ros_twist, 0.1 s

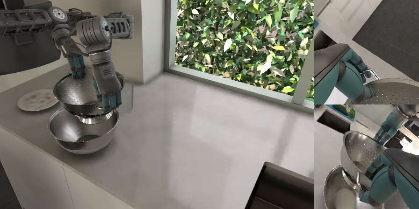R 393 97 263, 18 -1 -98, 98 -8 18, 24, tips 15 29 122, 20 68 125, 4 67 125, -12 70 122. L 641 59 264, -27 1 -96, -96 9 27, 20, tips 15 -24 124, 19 -62 125, 4 -56 122, -12 -58 121. Base. Camera 1268 -242 712, -65 53 -55, 63 77 0

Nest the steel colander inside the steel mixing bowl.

right_twist: {linear: {x: 0.004, y: 0.000, z: 0.001}, angular: {x: -0.03, y: -0.01, z: -0.05}}
right_gripper: {position: 0.008}
right_thumb: {thumb_x: 0.000, thumb_y: 0.000, thumb_z: 0.000}
right_index: {index_x: 0.000, index_y: 0.000, index_z: 0.000}
right_middle: {middle_x: 0.000, middle_y: 0.000, middle_z: 0.000}
right_ring: {ring_x: 0.000, ring_y: 0.000, ring_z: 0.000}
left_twist: {linear: {x: 0.000, y: 0.000, z: 0.000}, angular: {x: 0.00, y: 0.00, z: 0.00}}
left_gripper: {position: 0.004}
left_thumb: {thumb_x: 0.000, thumb_y: 0.000, thumb_z: 0.000}
left_index: {index_x: 0.000, index_y: 0.000, index_z: 0.000}
left_middle: {middle_x: 0.000, middle_y: 0.000, middle_z: 0.000}
left_ring: {ring_x: 0.000, ring_y: 0.000, ring_z: 0.000}
cmd_vel: {linear: {x: -0.118, y: -0.034}, angular: {z: -0.11}}
